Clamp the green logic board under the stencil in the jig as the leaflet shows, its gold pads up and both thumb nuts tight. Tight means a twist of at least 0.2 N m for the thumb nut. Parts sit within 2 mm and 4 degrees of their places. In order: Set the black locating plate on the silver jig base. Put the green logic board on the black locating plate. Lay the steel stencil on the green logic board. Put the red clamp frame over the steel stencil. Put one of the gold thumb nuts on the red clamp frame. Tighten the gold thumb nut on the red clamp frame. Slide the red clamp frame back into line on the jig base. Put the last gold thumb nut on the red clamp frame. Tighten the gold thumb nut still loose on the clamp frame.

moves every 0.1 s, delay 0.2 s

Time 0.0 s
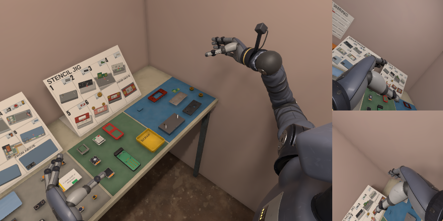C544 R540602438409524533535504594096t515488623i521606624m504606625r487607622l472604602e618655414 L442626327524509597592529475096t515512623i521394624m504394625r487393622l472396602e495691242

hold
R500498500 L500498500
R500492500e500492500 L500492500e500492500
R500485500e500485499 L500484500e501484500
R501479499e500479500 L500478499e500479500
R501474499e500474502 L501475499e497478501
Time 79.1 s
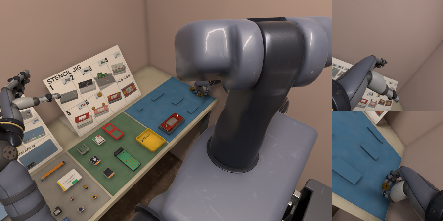C544 R547703490508599511421500561018t516531624i523565625m506563625r490540564l479539557e586657396 L409597375549509587582529450096t515512623i521394624m504394625r487393622l472396602e436662280

Rr500500497l500500498
Rm499493497r500500497l500500498
R500500500
R500497500i499494498r500501497l500501498
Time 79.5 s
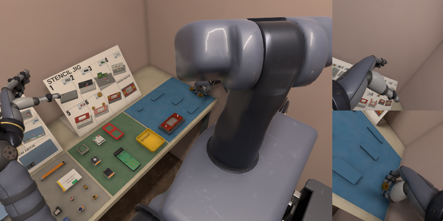C544 R547703490508599511421500561018t516531624i524565626m507562626r490540560l479539554e586657396 L409597375549509587582529450096t515512623i521394624m504394625r487393622l472396602e436662280

R500493500
R500484500500499500500
R499476498
R492471489500497500500t500512497m500494498r499501499l500501499
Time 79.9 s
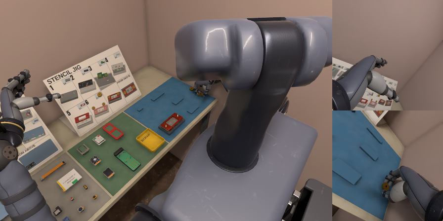C544 R547702490508599511421500561017t516531624i524564625m506562625r490541557l479540552e586657396 L409597375549509587582529450096t515512623i521394624m504394625r487393622l472396602e436662280

R484470479500496500500
R476480470500496500500
R471494463500495500500r500502499l500501500e500513483
R469500460499495500500
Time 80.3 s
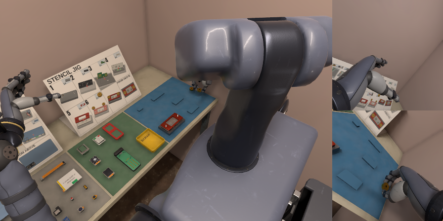C544 R542689483508599512418500557018t515531624i524564625m506562625r490542556l478541551e590656395 L409597375549509586582529450096t515512623i521394624m504394625r487393622l472396602e436662280

R468500460499495500500
R468500460500495500500
R469500459500495500500
R469500459499495500500
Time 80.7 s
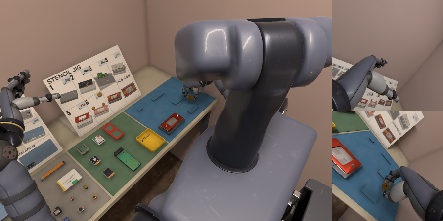C544 R528688466507599512414500551018t515531624i524564625m506562625r490543556l478542551e590661388 L409597375549509587582529450096t515512623i521394624m504394625r487393622l472396602e436662280

R469500460499495500500e491510486
R469500460500495501500e489511486
R469500460500495501500e490510487
R469501460499495500500e488509489
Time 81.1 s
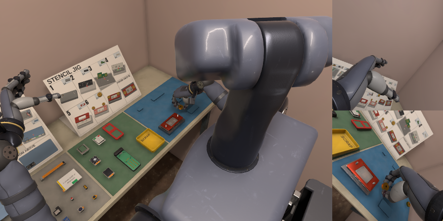C544 R516688450507599513411500545018t515531624i524564625m506562625r490543556l478542551e587665381 L409597375549509587582529450096t515512623i521394624m504394625r487393622l472396602e436662280

R470502462499495500500
R477506471500496500500
R484508481
R491506489499499501500
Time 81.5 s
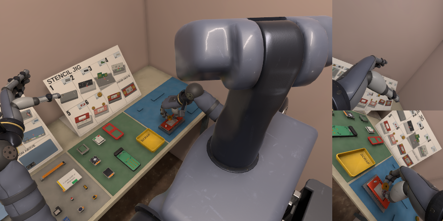C544 R501689431505599513407500537018t515531624i524564625m506562625r490543556l478542551e582670376 L409597375549509587582529450096t515512623i521394624m504394625r487393622l472396602e436662280

R496503494
R500502498500499500500
hold
R500500500
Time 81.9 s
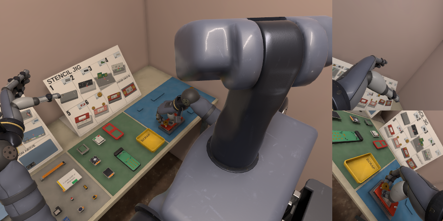C544 R497692426505599513407500536018t515531624i524564625m506562625r490543556l478542551e580671373 L409597375549509587582529450096t515512623i521394624m504394625r487393622l472396602e436662280

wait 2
R501500501500500501500
R501501502500500502500
R501502501
R500503500
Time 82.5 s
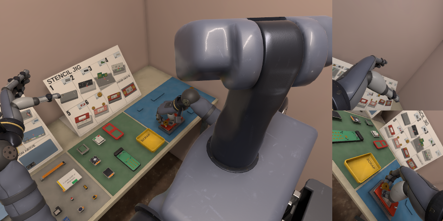C544 R498692426504599513407499536018t515531624i524564625m506562625r490543556l478542551e581671373 L409597375549509587582529450096t515512623i521394624m504394625r487393622l472396602e436662280

R500504500
R500504500
R500504500
R500503500
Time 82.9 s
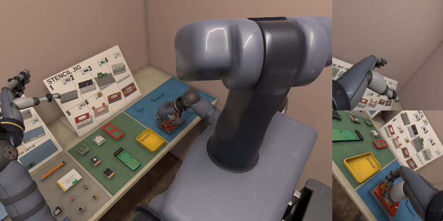C544 R498693427503599513407498536018t515531624i524564625m506562625r490543556l478542551e581671372 L409597375549509587582529450096t515512623i521394624m504394625r487393622l472396602e436662280

R500502500
R500502500
R500501500
R500501500500502500500
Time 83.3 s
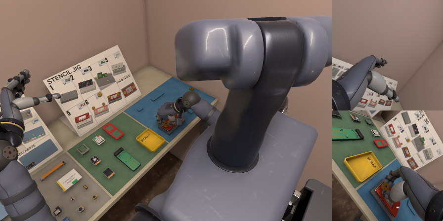C544 R498695427503599513407498536017t515531624i524564625m506562625r490543556l478542551e582671371 L409597375549509587582529450096t515512623i521394624m504394625r487393622l472396602e436662280

R500501500500508500500
R500501500500515500500
R500501500500518500500
R500500500500519500500t502512497
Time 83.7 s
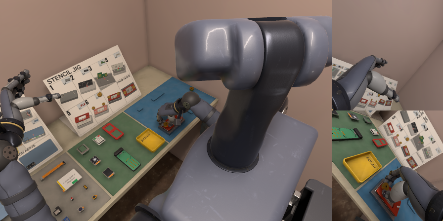C544 R498695427503599513408498538017t515531624i524564625m506562625r490543556l478542551e581672370 L409597375549509587582529450096t515512623i521394624m504394625r487393622l472396602e436662280

R499500500500519500500
R499501500500519500500e485506489
R500501500500519500500e490503496
R500501500500519500500e493501501
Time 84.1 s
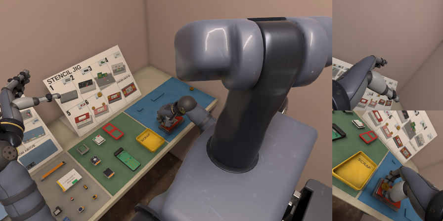C544 R498695427507599511424498565017t515530624i524564625m506562625r490543556l478542551e573676362 L409597375549509587582529450096t515512623i521394624m504394625r487393622l472396602e436662280

R499501500500519500500e492501503
R499500500500518499500e491501505
R499500500500518499500e491500505
R499501501500517500500e491500506
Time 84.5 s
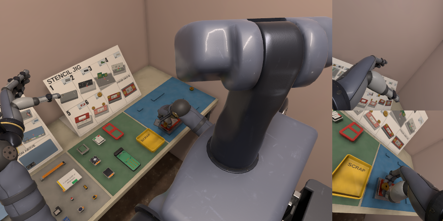C544 R498695426509599509446498584017t515530624i524564625m506562625r490543556l478542551e569677362 L409597375549509587582529450096t515512623i521394624m504394625r487393622l472396602e436662280

R500501501500511500500
R500500500
hold
Rt503513496
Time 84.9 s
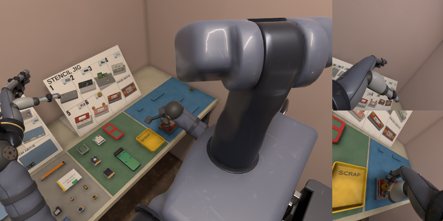C544 R498695426512599506467498594017t515530624i524564625m506562625r490543556l478542551e566677364 L409597375549509587582529450096t515512623i521394624m504394625r487393622l472396602e436662280

Rt502510497i499497499m500496498
Rt501503499i500499499m500499499
Rt500499500i500501500m500501500
Rt500498500i500502500m500502500
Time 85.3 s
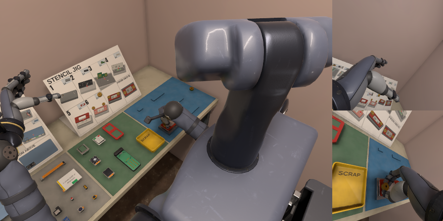C544 R498695426512599506467498594018t515530624i524564625m506562625r490543556l478542551e566677364 L409597375549509587582529450096t515512623i521394624m504394625r487393622l472396602e436662280

Rt500497500i500503500m500503500
Rt500496500i500504500m500504500
Rt500494500i500504500m500507500r500498504l501498502
Ri500503500l500499503
Rr500498507l501498505
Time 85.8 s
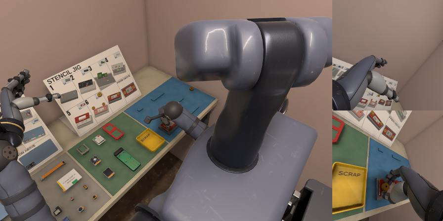C544 R498695426512599506467498594025t515527624i524568625m506565625r490543556l478542551e566677364 L409597375549509587582529450096t515512623i521394624m504394625r487393622l472396602e436662280

Rt500499500r500500504l500499503
R500500500499500501500i500501500r500500504
R501500501497500507500r500500502l500500502
R501499501494500511500r500500502
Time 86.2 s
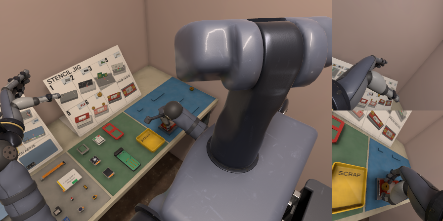C544 R498695426512599506467498594034t515522624i524571625m506571625r490541563l478540556e566677364 L409597375549509587582529450096t515512623i521394624m504394625r487393622l472396602e436662280

R501499500495498508500r500500502
R501499500499496503500l500500502
R500499500500490501500r500499501e514496508
R500500500500481500500
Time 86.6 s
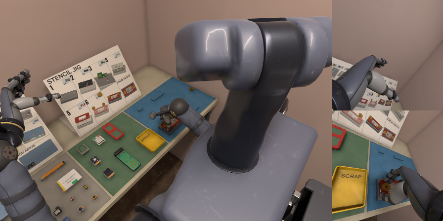C544 R498695426500600500465500594034t515522624i524571625m506571625r490541565l478540558e568677362 L409597375549509587582529450096t515512623i521394624m504394625r487393622l472396602e436662280

R501501500500467500500l501500501
R501501500500455500500
R501500501500450500500
R501499501499448500500
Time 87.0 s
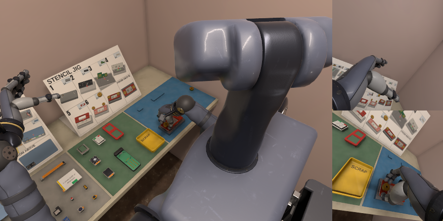C544 R497695426501600500432500573034t515522624i524571625m506571625r490540566l479539559e578673369 L408597375549509587582529450096t515512623i521394624m504394625r487393622l472396602e436662280

R500499501499448501500e516468545
R500499501499449501500
R500499500500449501500e489479537
R500500501500449501500
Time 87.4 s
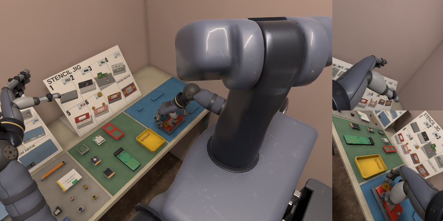C544 R498695426501600500401501513034t515522624i524571625m506571625r490540566l479539560e590660389 L409597375549509587582529450096t515512623i521394624m504394625r487393622l472396602e436662280

R500500501499448500500
R500499501499448500500t500504500i500497500m500496500
R499500501499448500500i500496500m500495500
R499500500500452500500t500504500m500495500
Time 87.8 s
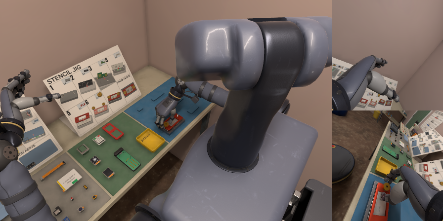C544 R498695427500600501427501431034t515522624i524571625m506571625r490540566l479539560e582652404 L409597375549509587582529450096t515512623i521394624m504394625r487393622l472396602e436662280

R499499500500468500500t500504500i500496500m500495500
R500499500500487499500i500496500
R501500500500504499500t500504500e505494504
R501500500500518500500t500502499i499500500m500498499
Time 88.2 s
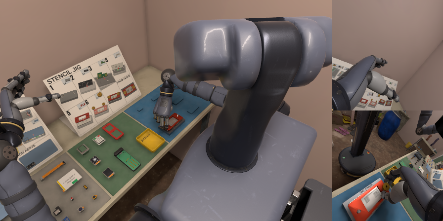C544 R497695427499600500477500403023t515527624i524566625m506565625r490540566l479539560e567648412 L408597375549509587582529450096t515512623i521394624m504394625r487393622l472396602e436662280

R501500500500535500500t501508498i499497499m500495498r500500498l500500498
R501500500500548500500t502515495i498493498m500492496r500500497e539509480
R501500499500553500500t503517494i499492497m499491496r500500497l501500497
R501500499500554500500t503517495r500500497
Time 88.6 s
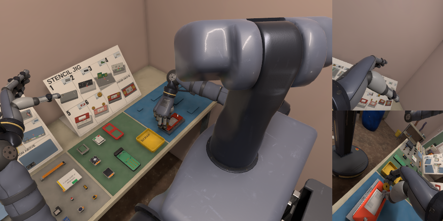C544 R497695427500600500443500418019t514530624i524565625m506564625r490540565l479539559e574648411 L408597375549509586582529450096t515512623i521394624m504394625r487393622l472396602e436662280

R501499499500555500500t503518495i499491498m499490497r500500497l501500498e535507472
R500499499500555501500t503519494i499490498m500489496r500500497l500500498
R499499498501554501500t503518494r500500497l500500498e513521464
R499499498501554500500t503516495i499491498m500491497r500500497l500500498
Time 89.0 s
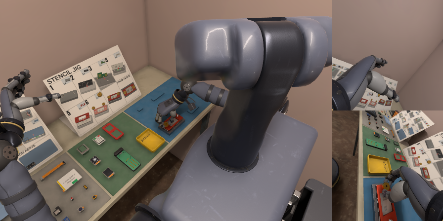C544 R498695427501600500401501486017t514532623i524565625m506563625r490540561l479540556e590651400 L409597375549509586582529450096t515512623i521394624m504394625r487393622l472396602e436662280

R499499499500555500500t502513496i499493498m500493497r500501497l500501498e481538454
R499500499500555501500t502511497i499495498m500494498l500501498
R499500499501555500500t502509497i499496498m500495498l500501498
R499499500501554499500t502508498i499497499m500496499r499501499
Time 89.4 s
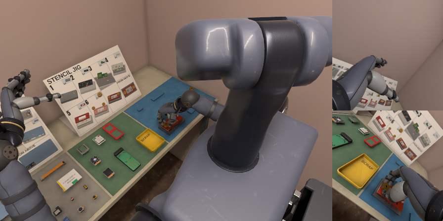C544 R498695426500600499423501563017t514531624i524564625m506562625r490540558l479540553e590663383 L409597375549509586582529450096t515512623i521394624m504394625r487393622l472396602e436662280

R498499500500551500500t502507498l500501499
R498499500500545500500t501506499m500497499e453512485
R499499500501526499500t500503500i500499500m500499500r501500500
R499499500501505499500t501500500i500501500m500501500l500499501
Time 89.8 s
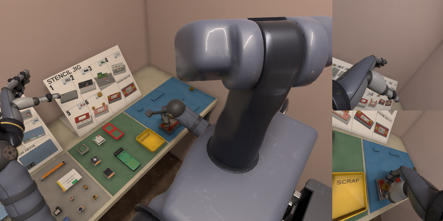C544 R498695426499600499490501599019t514530624i524564625m506563625r490541557l478541551e569676366 L409597375549509587582529450096t515512623i521394624m504394625r487393622l472396602e436662280

R500500500500492500500t501499500i500503500m500502500
R500500500500482500500t501498500i500504500m500503500
R500500500500467500500t501496500i500505500m500504500
R501500501500455500500t500495500m500506500r499499504l500500502e551481527
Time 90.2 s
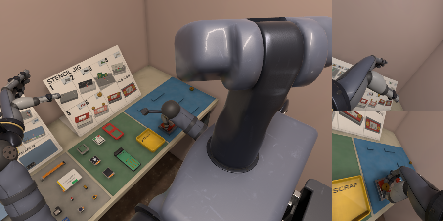C544 R497695426500600500494500600022t514528624i524566625m506565626r491541557l478541552e564677366 L409597375549509587582529450096t515512623i521394624m504394625r487393622l472396602e436662280

R501499501500450500500t500496500l501498503
R501500500500448501500i500501501r499501505l501499505
R501500500499448501500r500500505
R501499500499449501500i500501500r500500504l500500503
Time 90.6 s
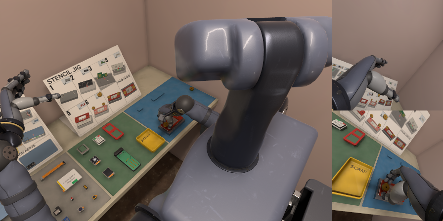C544 R497695426501600501432500573032t514523624i524570625m506571626r490540560l478539555e583669377 L409597375549509587582529450096t515512623i521394624m504394625r487393622l472396602e436662280

R500499501499449501500r500499503e512462542
R500500501499449501500l500500502
R500499501499449501500r500500501e484483530
R500499502500449501500t501499500
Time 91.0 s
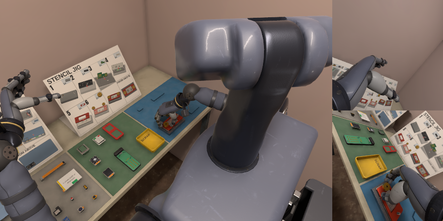C544 R498695426501600500401501513033t514523624i524571625m506571626r490540565l478539558e595652396 L409597375549509587582529450096t515512623i521394624m504394625r487393622l472396602e436662280

R499499501499448501500
R499499500499448500500t500504500i500496500m500495500
R499500500500448500500t500505500m500494500
R499500500500451500500i500496500m500494500
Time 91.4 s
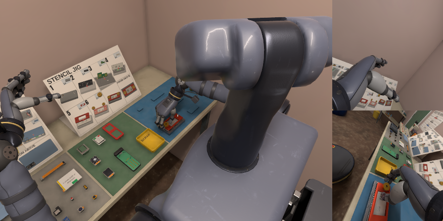C544 R498695427500600500427500432034t515522624i524571625m506571626r490540566l478539560e584647408 L409597375549509587582529450096t515512623i521394624m504394625r487393622l472396602e436662280

R500499500499468499500t500504500i500496500m500496499
R500499500500487499500t500501500i500498500m500499499
R501499500500504499500t500505499m500496499r500500499l500500499
R501500500500518500500t501512497i499496499m500493498r500500497l501500497
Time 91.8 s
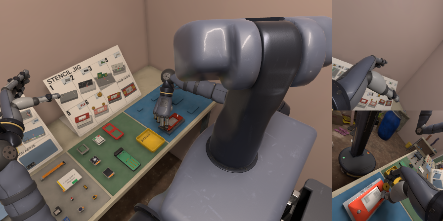C544 R497695427500600500477500403022t515528624i524566625m506565626r490540566l478539560e568646414 L408597375549509587582529450096t515512623i521394624m504394625r487393622l472396602e436662280

R501500500500534500500t502517495i499493498m499491497
R501500500500548500500m499490496r500500497l501501497
R501500499500553500500t502517494i499491497m499488495r500500497l501500498
R501500499500554500500t502515495i499492498m500489496l500500498e542501478
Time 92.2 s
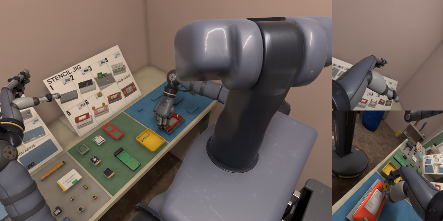C544 R498695427500600500451500413018t515531624i523564625m506564626r490540564l479539557e574646412 L409597375549509586582529450096t515512623i521394624m504394625r487393622l472396602e436662280

R500500499500553500500t502514496r500500497l500500498
R499499498500552501500t502512497i498494499m500491497l500500498e523517468
R500500499501552501500t502511497m500492497r500501497l500501498e510532458
R500500499501554500500t502511497i499496499m500493498l500501498
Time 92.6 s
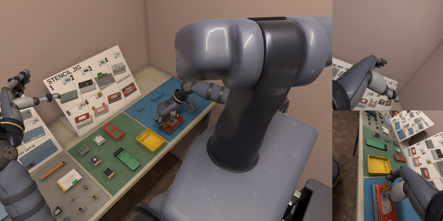C544 R498695427501600500401501485017t515531624i524564625m506563625r490540560l479540554e592647404 L409597375549509586582529450096t515512623i521394624m504394625r487393622l472396602e436662280

R500500499500554500500t502509498i499497499m500494498r500501498e482539454
R499500500500554500500t501507498m500495498r500501498l500501499
R499500500501555499500t501506498i499498499l500501499
R499500500501555499500t501505498m500496498r499502499
